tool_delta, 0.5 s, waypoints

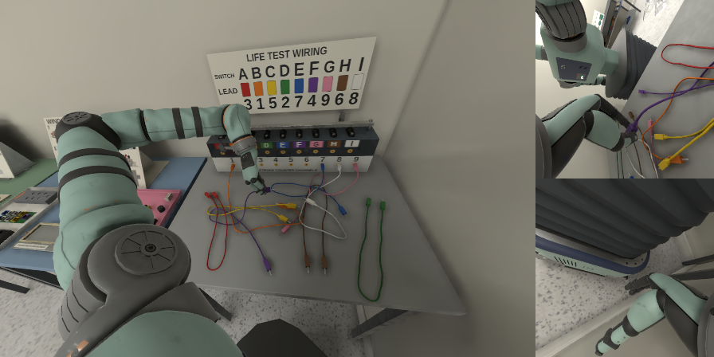R 220 965 -292, 19 88 -44, -23 47 85, 81, tips 13 -10 103, 18 89 104, 3 90 105. L -49 365 346, 39 92 2, -4 0 100, 2, tips 13 -29 104, 13 -49 105, 6 -38 52. Base. Head 41 37. Camera 1348, -7 68 73, 100 10 0

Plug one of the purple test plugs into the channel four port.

R500500500500500500500t500500500i500500500m500500500 L488562505475500441498t501493498i501507497m500500500 B500500500
